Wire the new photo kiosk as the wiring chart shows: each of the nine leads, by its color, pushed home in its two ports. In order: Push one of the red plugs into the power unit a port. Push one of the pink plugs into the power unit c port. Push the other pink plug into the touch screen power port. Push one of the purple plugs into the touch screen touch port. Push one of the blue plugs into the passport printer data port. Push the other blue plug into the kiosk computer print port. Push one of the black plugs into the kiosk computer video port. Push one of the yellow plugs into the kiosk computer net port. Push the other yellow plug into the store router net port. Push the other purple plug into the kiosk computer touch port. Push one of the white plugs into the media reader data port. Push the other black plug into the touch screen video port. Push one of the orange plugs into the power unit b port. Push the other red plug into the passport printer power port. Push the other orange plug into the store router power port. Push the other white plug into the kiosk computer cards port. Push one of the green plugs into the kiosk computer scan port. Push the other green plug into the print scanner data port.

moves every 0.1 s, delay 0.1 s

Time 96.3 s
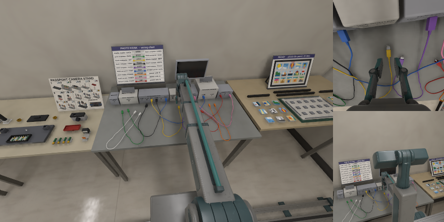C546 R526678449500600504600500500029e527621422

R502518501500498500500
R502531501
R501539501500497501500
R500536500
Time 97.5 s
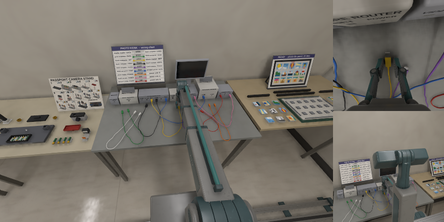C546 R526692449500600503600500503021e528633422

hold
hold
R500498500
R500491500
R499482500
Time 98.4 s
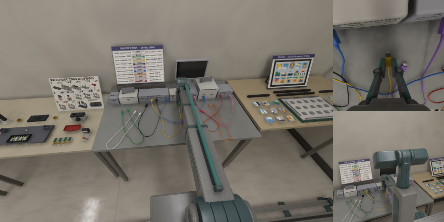C546 R525686450499600504600500504014e527628423

R469495530500496500500
R473499525
R482500516
hold
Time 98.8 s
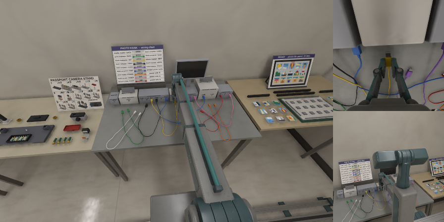C546 R517684458500600503600500508014e519626431

R495500503500499500500
R498500501
hold
hold
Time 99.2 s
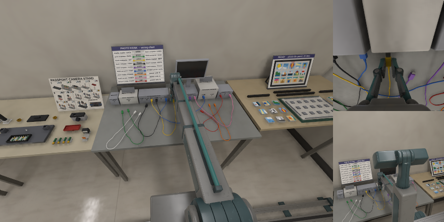C546 R514684460500600503600500509014e517626434

hold
R500500501
R499501504
R498501506
R498501507
R499500508
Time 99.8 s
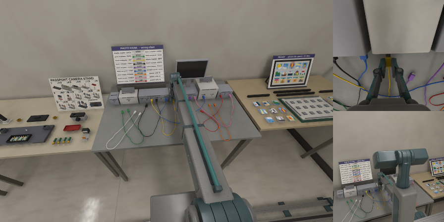C546 R514684461500600503600500509014e517626435

R499500508
R499500508
R499500508
R499500508
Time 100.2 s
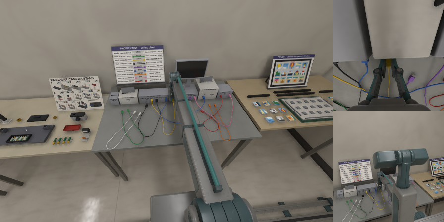C546 R514684463500600503600500509014e517626437

R499500509
R499500510
R499500510
R499500511
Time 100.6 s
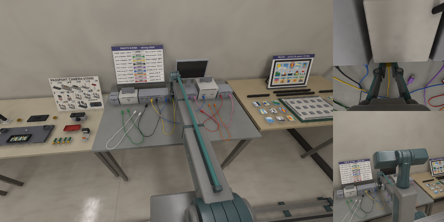C546 R514684465500600503600500509014e516626439

R498500512
R498500513
R498500512
R500500501501500500500
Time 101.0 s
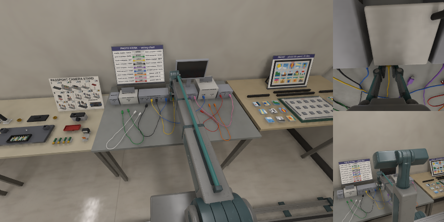C546 R513684467500600502600500509014e516626442

hold
hold
hold
hold
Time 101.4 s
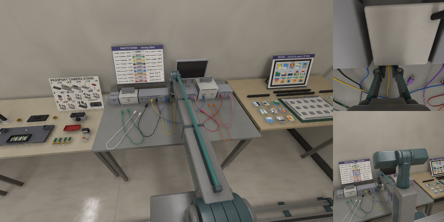C546 R514684467500600502600500509014e516626441

hold
R500500499502500500500
R500500497
hold
hold
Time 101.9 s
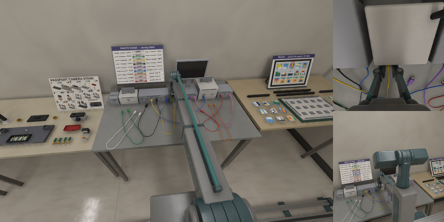C546 R514684467500600503600500509014e516626440

hold
R500500500
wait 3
R500500500500500500514
R500500500500500500510
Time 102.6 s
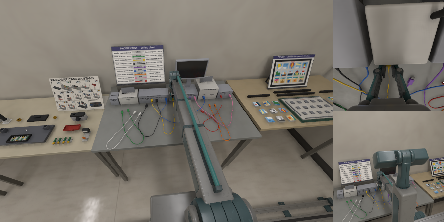C546 R514684467500600504600500509014e516626440

hold
hold
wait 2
R500496498
R501488493
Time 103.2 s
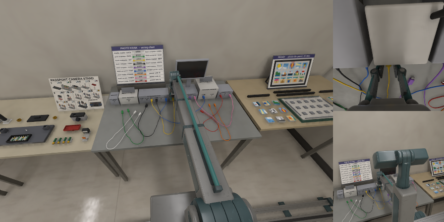C546 R514684467500600504600500509024e516626440

R504481486499501500507
R511479478499504500500
R521482470500509500500
R533489461500514500500
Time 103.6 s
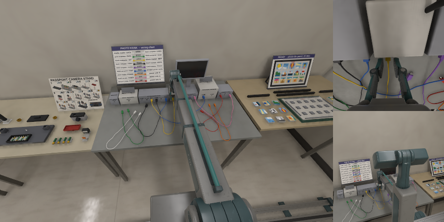C546 R514680463500600503600500508030e517623437

R543496454500518500500
R549501450500520500500
R548503453500519500500
R540503461500516500500
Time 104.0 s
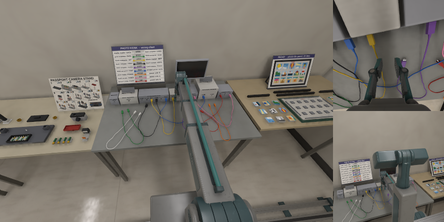C546 R526677451501600504600500492031e527620424

R529503472500512500500
R517502484
R508501492
hold
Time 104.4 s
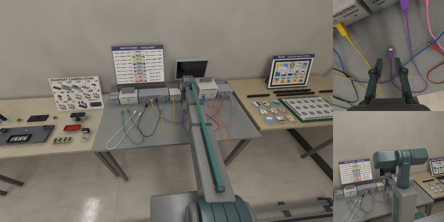C546 R536678441501600504597500477031e536621413

hold
hold
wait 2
R501509499
R502518499
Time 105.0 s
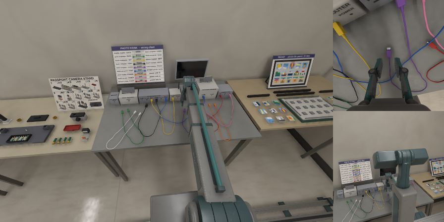C546 R537678440501600504597500476031e536621413

R502532499500499500500
R502539500
R501536500
R500527500
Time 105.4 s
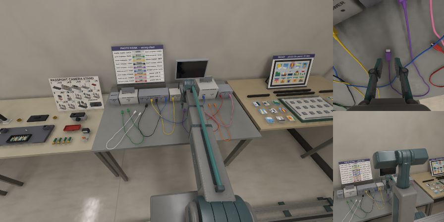C546 R537686440501600504597500477031e537627412

R500515500
hold
hold
R500501500500500500469
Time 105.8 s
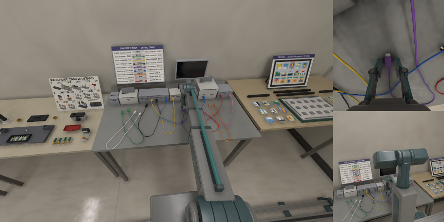C546 R537692440501600504597500477031e537633413

R500500500
hold
hold
hold
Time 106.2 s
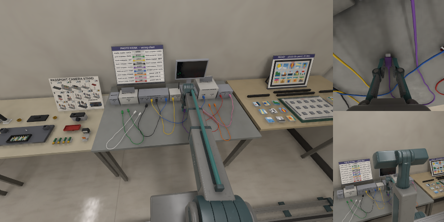C546 R537692440501600504597500477018e537633413

hold
R500498500
R500489500
R500479500
R498467501500498500500
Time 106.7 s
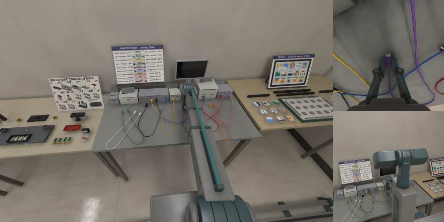C546 R537692440501600504597500477016e537633413

R494462502500496500500
R479466508500493500500
R463474514500491500500
R446485520500490500500
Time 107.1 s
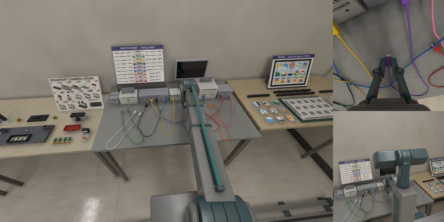C546 R536682440501600504598500480016e536624413

R436493524500489500500
R431497525500488500500
R429500526500488500500
R428500526500488501500
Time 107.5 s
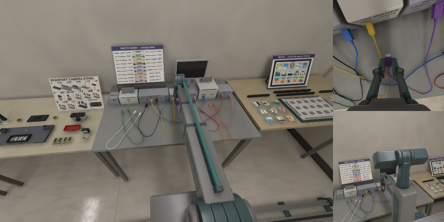C546 R519678447501600504600499491016e521621420

R429501525500488501500
R437503523500489501500
R448507521500491500500
R465514517
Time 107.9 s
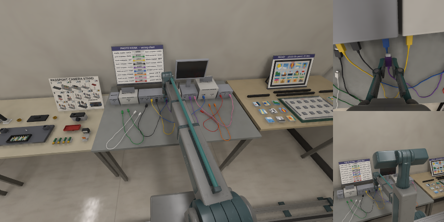C546 R497678455500600504600500504016e502621428

R480518513
R491516509
R496510505
hold
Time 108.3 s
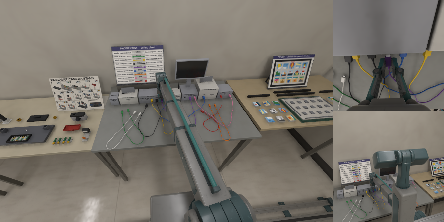C546 R489683459500600504600499508016e495625433

hold
R500501500
hold
hold
R500500501
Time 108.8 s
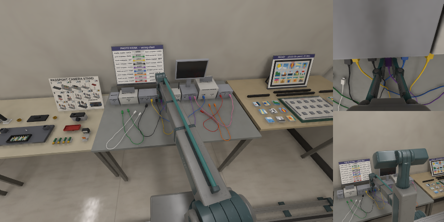C546 R488684460500600504600500509016e494626434

R500500503
R499500505
R499500507
R499500508
R499500508
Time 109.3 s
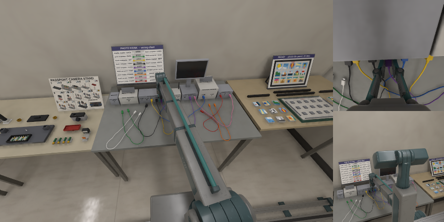C546 R488684461500600504600500509016e494626435

R499500508
R499499508
R499500509
R499500511
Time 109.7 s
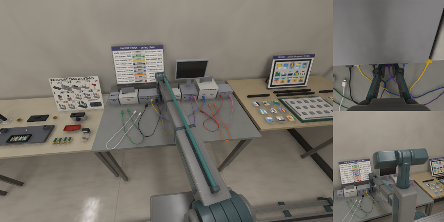C546 R488684463500600503600500509016e494626437

R499500512
R499500513
R499500513
R500501501500500500500
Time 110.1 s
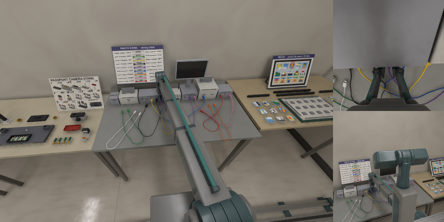C546 R488684465500600502600500509016e493626439

R500500501501500500500
hold
hold
hold
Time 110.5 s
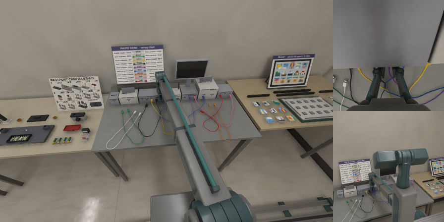C546 R488684465500600502600500509016e494626439

R500500501
R500500501501500500500
R500500499
R500500498
R500500497501500501500
hold
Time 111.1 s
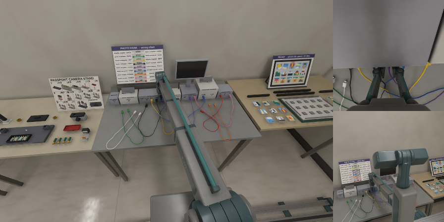C546 R488684464500600503600500509016e494626438

hold
R501499497500500500500
hold
hold
R500499500500500500500
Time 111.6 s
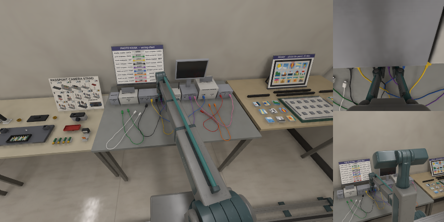C546 R488684464500600504600500509016e494626437

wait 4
R500500500500500500514
R500500500500500500510
hold
hold
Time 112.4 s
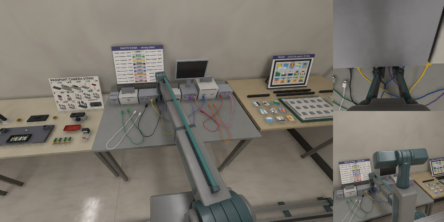C546 R488684464500600504600500509019e494626438

hold
hold
R500495497
R501488492
R497481487499501500500
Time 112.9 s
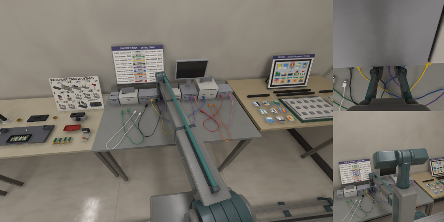C546 R488684464500600504600500509026e494626438

R491479483499503500500
R478482480500506500500
R462488477500510500500
R449495473500514500500
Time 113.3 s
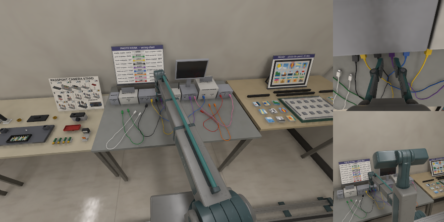C546 R484678459500600504600500505026e492621434

R441499472500516500500
R438501471500517500500
R436502471500517500500
R435502470500517500500
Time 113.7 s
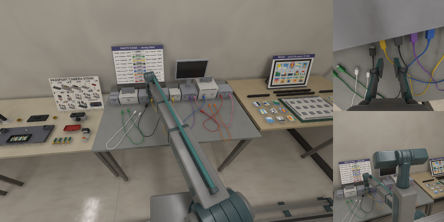C546 R467677451500600504599500489026e478620426

R435503470500517500500
R436502470500517500500
R438502471500517500500
R445502475499515501500
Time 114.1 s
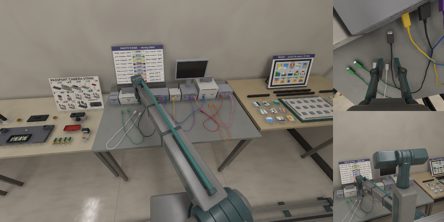C546 R447678442502600504596500471026e460621418

R456502480499512501500
R470501486500508501500
R482500492
hold
